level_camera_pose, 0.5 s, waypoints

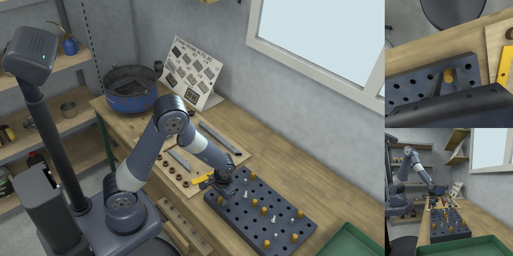R 122 1104 743, 1 100 0, -64 0 77, 38. Base. Camera 1169, 0 68 73, 100 -1 0
R530776436501600500436500577038 B500500500

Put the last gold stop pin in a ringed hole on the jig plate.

R529766437501600500436500577038
